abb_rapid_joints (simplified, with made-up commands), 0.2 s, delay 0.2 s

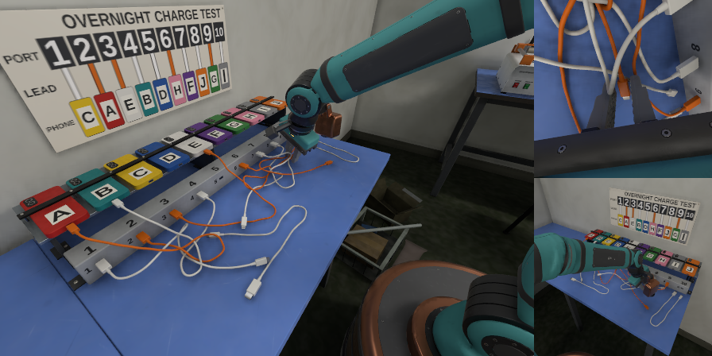R joints 38 -3 124 -18 42 111, 484 -395 29, 11 -35 -93, 65 -68 34, 19. Camera 526 227 403, 4 -80 -59, -100 -4 -2
MoveAbsJ [38.4,-3.0,124.4,-18.2,41.6,111.2], v10, fine, tool0;
g_MoveTo 18.9;

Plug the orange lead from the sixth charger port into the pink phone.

MoveAbsJ [38.3,-3.0,124.5,-18.8,41.4,111.8], v20, fine, tool0;
g_MoveTo 0.0;
